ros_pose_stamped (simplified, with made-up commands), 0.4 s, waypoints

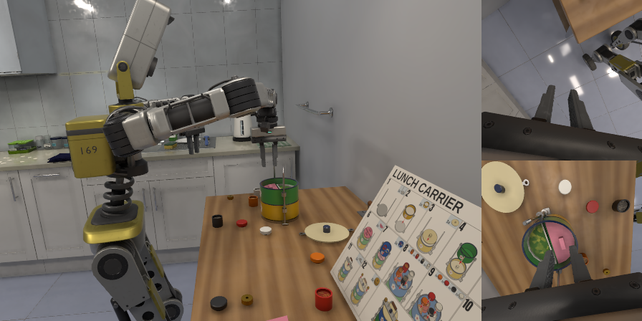R 471 -53 199, 1 0 -100, -99 17 0, 26. L 262 350 183, 0 0 -100, -77 -63 0, 23. Base. Camera 138 -1103 481, 21 95 -24, 97 -23 -6
right_pose: {position: {x: 0.4708, y: -0.0533, z: 0.1994}, orientation: {x: -0.644, y: 0.765, z: -0.001, w: 0.002}}
right_gripper: {position: 0.0258}
left_pose: {position: {x: 0.2616, y: 0.3498, z: 0.1830}, orientation: {x: 0.904, y: -0.427, z: 0.002, w: 0.002}}
left_gripper: {position: 0.0232}
base: {forward: 0.0000, left: 0.0000, turn_left: 0.000}

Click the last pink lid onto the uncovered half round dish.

right_pose: {position: {x: 0.4358, y: -0.1495, z: 0.2271}, orientation: {x: -0.539, y: 0.842, z: 0.000, w: 0.000}}
right_gripper: {position: 0.0288}
left_pose: {position: {x: 0.2615, y: 0.3496, z: 0.1831}, orientation: {x: 0.904, y: -0.427, z: 0.002, w: 0.001}}
